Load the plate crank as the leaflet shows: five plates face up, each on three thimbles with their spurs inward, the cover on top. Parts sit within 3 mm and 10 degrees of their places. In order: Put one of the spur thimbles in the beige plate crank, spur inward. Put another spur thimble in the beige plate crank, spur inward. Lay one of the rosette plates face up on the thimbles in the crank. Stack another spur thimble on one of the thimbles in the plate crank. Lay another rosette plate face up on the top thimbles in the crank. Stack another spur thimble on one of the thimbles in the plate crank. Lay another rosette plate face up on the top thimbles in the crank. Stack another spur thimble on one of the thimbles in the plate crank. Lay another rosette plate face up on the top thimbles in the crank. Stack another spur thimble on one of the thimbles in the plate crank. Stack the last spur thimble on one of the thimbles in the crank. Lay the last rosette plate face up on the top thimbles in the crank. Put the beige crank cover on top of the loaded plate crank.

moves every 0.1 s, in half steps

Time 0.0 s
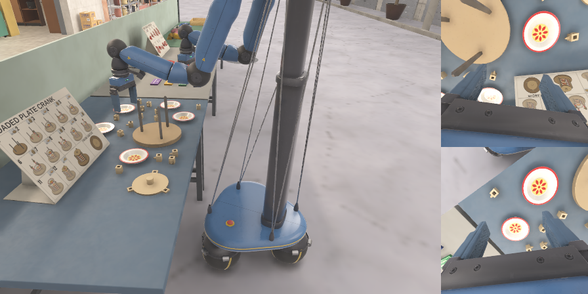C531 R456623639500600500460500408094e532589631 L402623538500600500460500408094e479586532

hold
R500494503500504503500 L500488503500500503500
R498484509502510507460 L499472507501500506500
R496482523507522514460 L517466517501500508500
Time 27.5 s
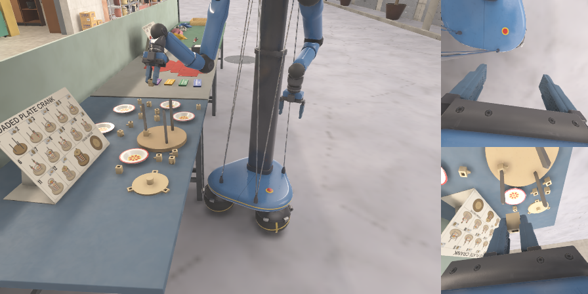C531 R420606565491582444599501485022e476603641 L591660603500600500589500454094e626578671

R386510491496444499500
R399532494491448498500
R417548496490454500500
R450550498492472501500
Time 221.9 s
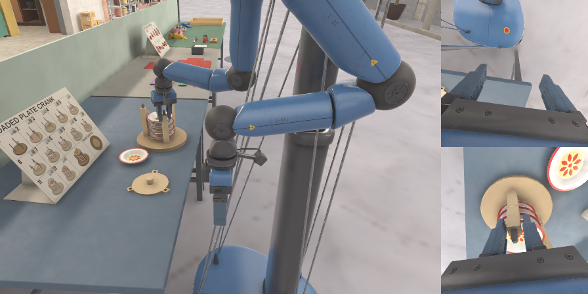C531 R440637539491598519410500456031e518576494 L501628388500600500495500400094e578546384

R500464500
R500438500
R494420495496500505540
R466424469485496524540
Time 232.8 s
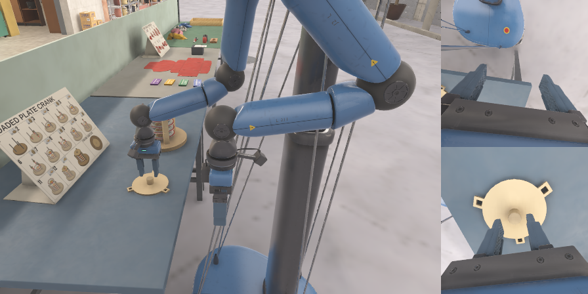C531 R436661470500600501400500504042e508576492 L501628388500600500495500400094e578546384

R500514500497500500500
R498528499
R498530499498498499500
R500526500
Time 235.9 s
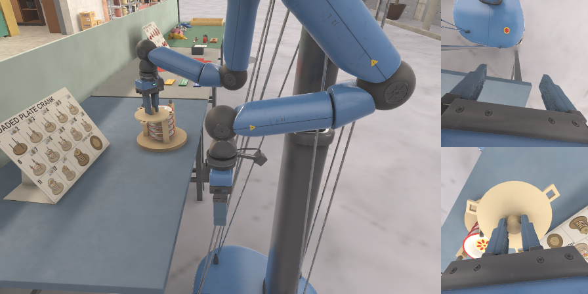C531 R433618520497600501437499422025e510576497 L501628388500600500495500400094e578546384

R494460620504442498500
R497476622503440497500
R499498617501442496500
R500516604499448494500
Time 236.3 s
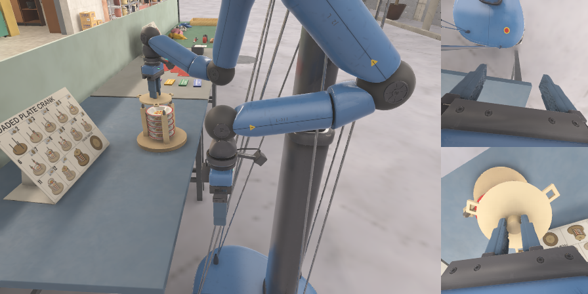C531 R432613543498600500471500404025e499574505 L501628388500600500495500400094e578546384

R499528570500466497500
R500528534501482498500
R501518511
hold
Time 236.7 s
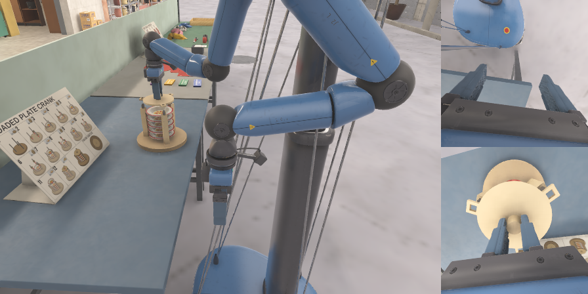C531 R433619555501600500493500400025e496573509 L501628388500600500495500400094e578546384

hold
hold
R499510502
R499520502499498502500
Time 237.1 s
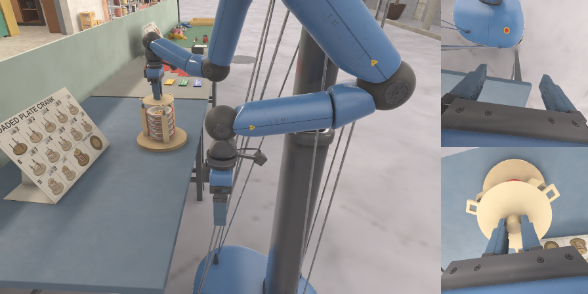C531 R432619555501600500493500400025e496573509 L501628388500600500495500400094e578546384

R500522500
R500520500500500500500
R500518500
R500518500
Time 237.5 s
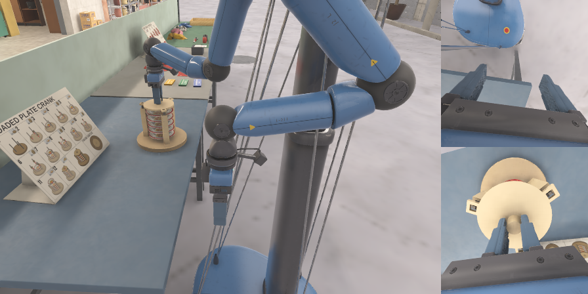C531 R432625556501600500494500400025e496573509 L501628388500600500495500400094e578546384

R501518498
R500516500500500500515
R500510500500500500512
hold
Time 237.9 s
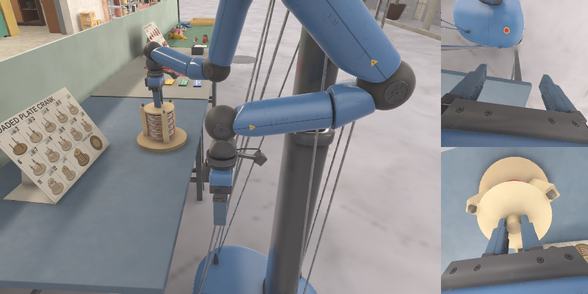C531 R432628556500600500494500400030e497573509 L501628388500600500495500400094e578546384

hold
hold
hold
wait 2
R500480500
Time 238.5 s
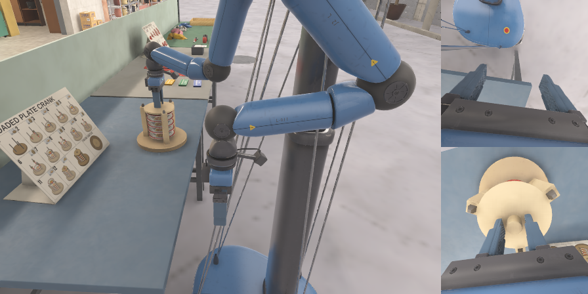C531 R432628555500600500494500400037e497573509 L501628388500600500495500400094e578546384

R506456499500500500523
R528438500500500503500
R561432499502498504500
R597450500502498504500
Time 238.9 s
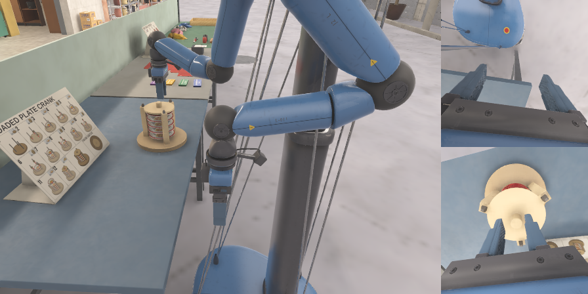C531 R439616555498600501494501400037e501574506 L501628388500600500495500400094e578546384

R621474499502500504500
R628494497500500500500
R619506495501500496500
R590510494498502493500
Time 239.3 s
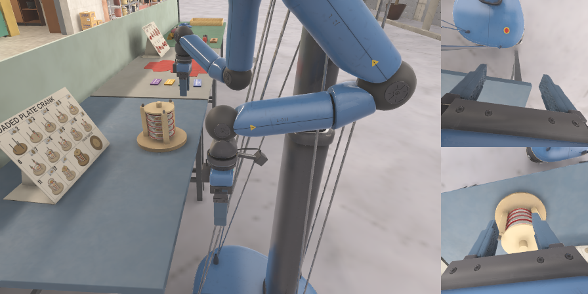C531 R465613555497600501495501400060e516576495 L502628388500600500495500400094e578546384

R559508497496502492500
R530504499
hold
hold
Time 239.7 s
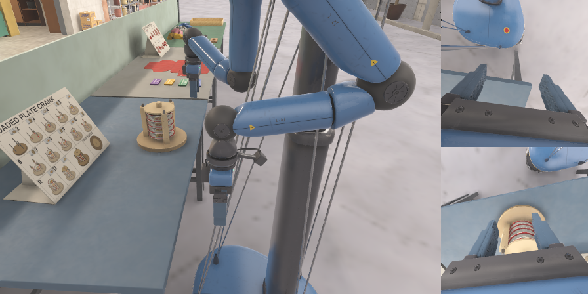C531 R473614554500600500494500400060e518576492 L501628388500600500495500400094e578546384

hold
hold
hold
hold
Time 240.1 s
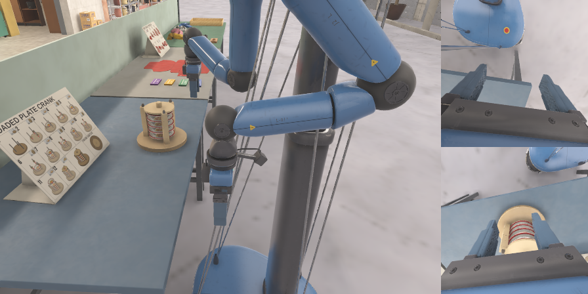C531 R473614554501600500494500400060e518576492 L501628388500600500495500400094e578546384

hold
hold
hold
hold
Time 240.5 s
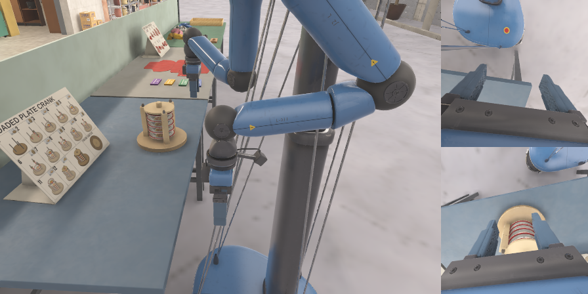C531 R473614554501600500494500400060e518576492 L501628388500600500495500400094e578546384

hold
hold
hold
hold
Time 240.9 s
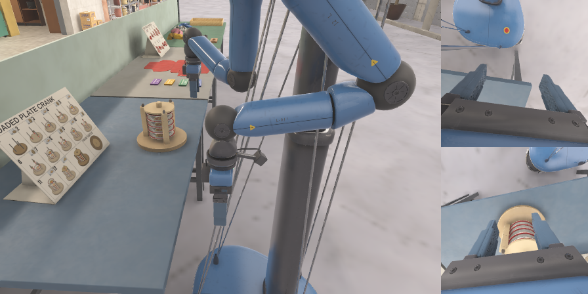C531 R473614554501600500494500400060e518576492 L501628388500600500495500400094e578546384

done
